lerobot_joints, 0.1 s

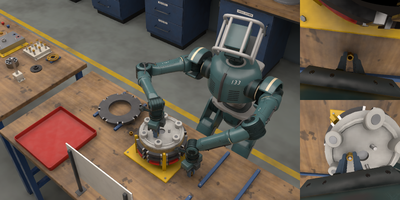R joints 94 33 -86 89 -87 96 -52, 501 -145 179, 0 0 -100, -95 -32 0, 18. L joints 102 13 -129 85 -72 56 146, 486 70 15, 0 1 -100, -99 12 0, 18. Torso joints 357. Base. Camera 1380 627 1490, -54 -50 -68, -65 76 -3
{"right_j1.pos": 94.0, "right_j2.pos": 33.1, "right_j3.pos": -85.8, "right_j4.pos": 89.3, "right_j5.pos": -86.8, "right_j6.pos": 96.5, "right_j7.pos": -52.2, "right_grip.pos": 17, "left_j1.pos": 102.5, "left_j2.pos": 12.7, "left_j3.pos": -129.3, "left_j4.pos": 85.1, "left_j5.pos": -72.2, "left_j6.pos": 56.2, "left_j7.pos": 146.0, "left_grip.pos": 17, "t1.pos": 357.3, "forward.pos": 0.0, "left.pos": 0.0, "turn_left.pos": 0.0}

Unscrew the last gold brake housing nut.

{"right_j1.pos": 93.6, "right_j2.pos": 32.7, "right_j3.pos": -85.0, "right_j4.pos": 88.9, "right_j5.pos": -87.0, "right_j6.pos": 97.4, "right_j7.pos": -79.7, "right_grip.pos": 0, "left_j1.pos": 102.4, "left_j2.pos": 12.7, "left_j3.pos": -129.4, "left_j4.pos": 85.1, "left_j5.pos": -72.5, "left_j6.pos": 56.1, "left_j7.pos": 146.1, "left_grip.pos": 0, "t1.pos": 357.2, "forward.pos": 0.0, "left.pos": 0.0, "turn_left.pos": 0.0}
